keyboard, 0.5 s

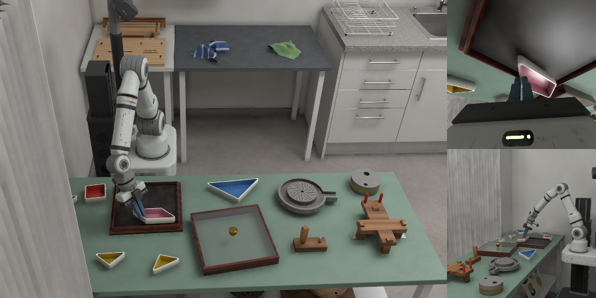R -268 1356 1335, 35 90 -27, 64 -2 77, 4. Base. Camera 1419, 2 61 79, 100 -3 0

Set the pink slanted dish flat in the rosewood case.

> f13 x4
